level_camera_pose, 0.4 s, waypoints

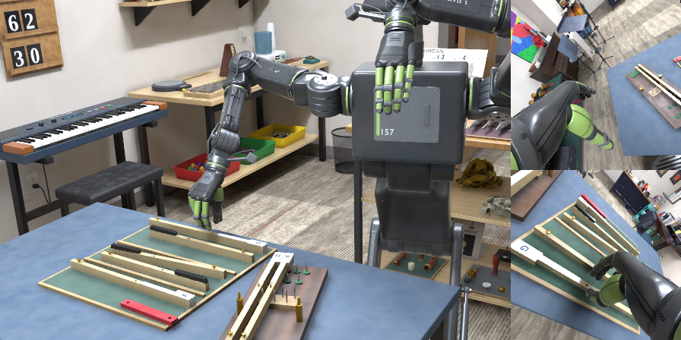R -156 691 1648, 0 100 1, -56 0 -83, 25, tips 15 27 124, 23 67 126, 6 66 125, -10 41 66, -21 39 60. L 252 304 1315, 0 100 0, 32 0 95, 96, tips 15 12 123, 21 -106 124, 4 -106 125, -13 -107 122, -28 -104 102. Base. Camera 1556, -2 32 95, 100 5 0
R461673662500600501444500417025t500500500i500500500m500500500r500500500l500500500 L563576579500600500532500595096t500500500i500500500m500500500r500500500l500500500 B500500500

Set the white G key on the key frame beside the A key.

R461681662499600501444500417026t500499499m499500499
